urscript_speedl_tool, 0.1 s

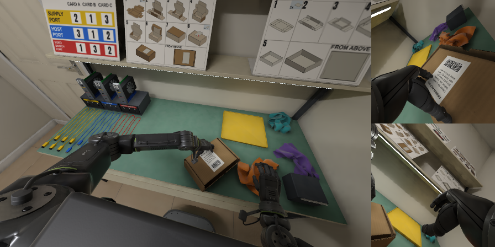R 272 485 165, 18 64 75, 15 -77 62, 40, tips 12 12 105, 18 65 105, 4 65 106, -10 66 102, -23 68 92. L 96 609 301, 2 100 1, -92 2 -39, 81, tips 15 11 103, 18 -89 104, 4 -95 105, -11 -90 103, -23 -86 87. Base. Head 13 50. Camera 697, 0 76 64, 100 0 0

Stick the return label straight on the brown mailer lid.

speedl(in_tool([0.000, 0.000, 0.000, 0.00, 0.00, 0.00]), a=5) # right
rq_move(128) # right
set_thumb([0.000, 0.000, 0.000]) # right
set_index([0.000, 0.000, 0.000]) # right
set_middle([0.000, 0.000, 0.000]) # right
set_ring([0.000, 0.000, 0.000]) # right
set_little([0.000, 0.000, 0.000]) # right
speedl(in_tool([-0.101, 0.077, 0.001, 0.02, 0.04, 0.43]), a=5) # left
rq_move(15) # left
set_thumb([0.000, 0.000, 0.000]) # left
set_index([0.000, 0.000, 0.000]) # left
set_middle([-0.003, 0.013, -0.004]) # left
set_ring([0.000, 0.000, 0.000]) # left
set_little([0.000, 0.000, 0.000]) # left
set_base([0.000, 0.000, 0.00])
set_head([0.00, 0.00])
